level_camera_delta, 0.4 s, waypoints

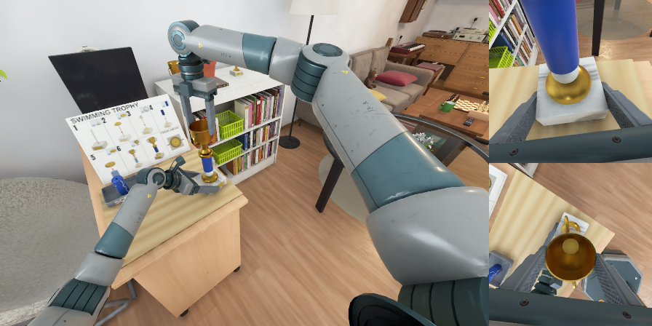R -148 340 570, -1 100 -1, 88 0 -47, 80. L -156 607 564, 55 64 54, 70 0 -71, 100. Camera 636, 0 66 75, 100 0 0

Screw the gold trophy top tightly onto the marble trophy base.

R501499501500613499490 L500500500499501500490
